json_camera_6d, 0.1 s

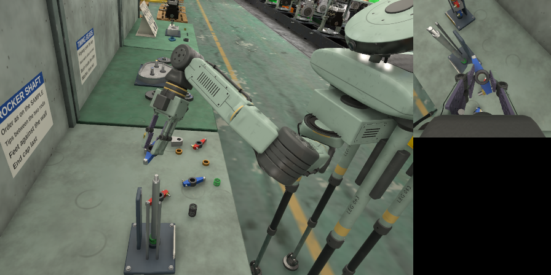R -147 21 727, -39 92 8, -82 -39 41, 31. Base. Camera 689, 13 -83 -55
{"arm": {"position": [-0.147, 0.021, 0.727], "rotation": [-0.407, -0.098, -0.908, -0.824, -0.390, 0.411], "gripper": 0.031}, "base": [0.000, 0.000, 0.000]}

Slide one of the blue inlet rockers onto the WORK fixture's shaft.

{"arm": {"position": [-0.134, 0.013, 0.678], "rotation": [-0.285, -0.082, -0.955, -0.898, -0.326, 0.295], "gripper": 0.001}, "base": [0.000, 0.000, 0.000]}
